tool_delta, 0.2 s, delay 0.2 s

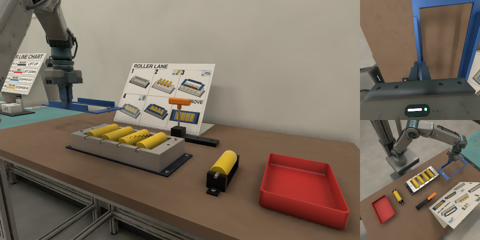R -405 130 744, 0 100 -1, 46 1 89, 8. Base. Camera 239, 1 24 97, 100 -2 0

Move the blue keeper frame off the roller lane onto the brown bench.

R546515543499501500492 B500500500
